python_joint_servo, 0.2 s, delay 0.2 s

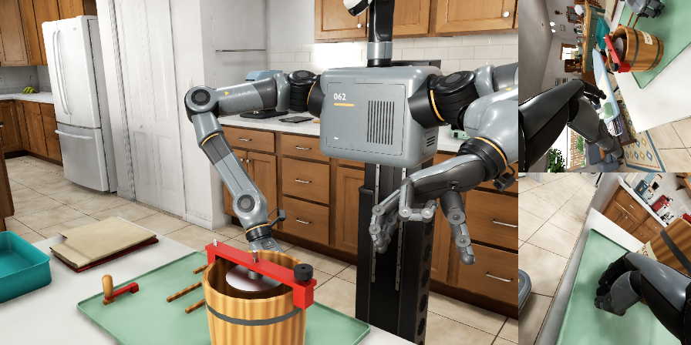R joints 72 58 -117 116 19 -14 52, 427 -46 32, 0 0 -100, 35 94 0, 23, tips 17 27 123, 25 64 124, 6 67 124, -13 42 57. L joints 62 109 -70 126 102 -19 -59, 585 328 318, 67 17 -72, -26 96 -2, 95, tips 17 10 123, 29 -101 124, 6 -103 125, -13 -41 67. Torso joints 717. Camera 1134 516 576, -73 -63 -26, -65 76 -3
right.servo_j([1.263, 1.016, -2.038, 2.023, 0.337, -0.241, 0.907])
right.gripper.move(0.023)
right.move_thumb(0.017, 0.027, 0.123)
right.move_index(0.025, 0.064, 0.124)
right.move_middle(0.006, 0.067, 0.124)
right.move_ring(-0.013, 0.042, 0.057)
left.servo_j([1.090, 1.896, -1.214, 2.198, 1.785, -0.327, -1.027])
left.gripper.move(0.095)
left.move_thumb(0.017, 0.010, 0.123)
left.move_index(0.029, -0.101, 0.124)
left.move_middle(0.006, -0.103, 0.125)
left.move_ring(-0.013, -0.041, 0.067)
torso.move(0.717)

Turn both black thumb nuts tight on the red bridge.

right.servo_j([1.548, 1.027, -2.212, 2.090, 0.487, -0.116, 0.842])
right.gripper.move(0.008)
right.move_thumb(0.018, 0.041, 0.119)
right.move_index(0.024, 0.056, 0.122)
right.move_middle(0.006, 0.059, 0.122)
right.move_ring(-0.013, 0.041, 0.058)
left.servo_j([0.970, 1.844, -1.204, 2.258, 0.879, -0.320, 0.041])
left.gripper.move(0.058)
left.move_thumb(0.017, -0.010, 0.123)
left.move_index(0.027, -0.081, 0.125)
left.move_middle(0.006, -0.082, 0.125)
